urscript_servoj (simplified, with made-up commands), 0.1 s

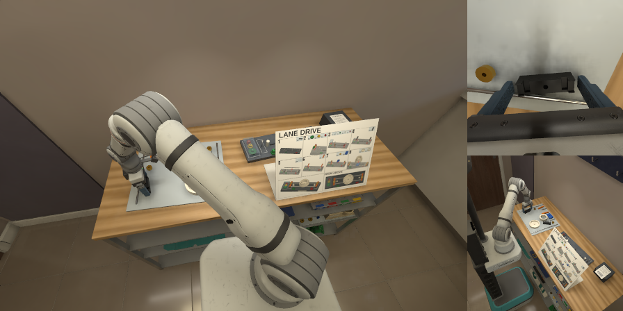R joints -48 54 85 0 41 124, 476 454 33, 0 0 -100, -97 -24 0, 99. Torso joints 598. Base. Head -9 52. Camera -2 139 763, 61 -9 -78, -15 -99 0
servoj([-0.8292, 0.9411, 1.4921, -0.0022, 0.7071, 2.1588])
rq_move(26)
set_torso([0.598])
set_base([0.000, 0.000, 0.0000])
set_head([-0.1511, 0.9002])

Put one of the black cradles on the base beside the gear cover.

servoj([-0.8292, 0.9471, 1.4929, -0.0022, 0.6991, 2.1591])
set_base([0.000, 0.000, -0.0003])
set_head([-0.1539, 0.8992])
